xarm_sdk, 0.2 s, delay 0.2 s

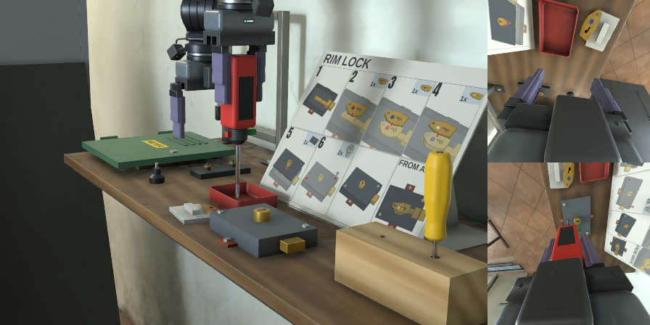R 407 40 224, 0 0 -100, 100 5 0, 46. L 457 255 133, 0 0 -100, -100 -1 0, 94. Base. Camera -102 -873 367, 48 85 -23, 87 -49 1
right.set_servo_cartesian([406.9, 40.3, 224.2, -179.8, 0.0, 92.9])
right.set_gripper_position(417)
left.set_servo_cartesian([457.1, 254.9, 132.7, -179.9, 0.1, -89.2])
left.set_gripper_position(850)
base.move(0.0, 0.0, 0.0)

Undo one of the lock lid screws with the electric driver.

right.set_servo_cartesian([397.2, 77.5, 212.3, -179.9, -0.1, 93.0])
right.set_gripper_position(328)
left.set_servo_cartesian([457.1, 254.5, 132.5, -179.9, 0.0, -89.3])
base.move(-0.1, 0.1, 0.0)
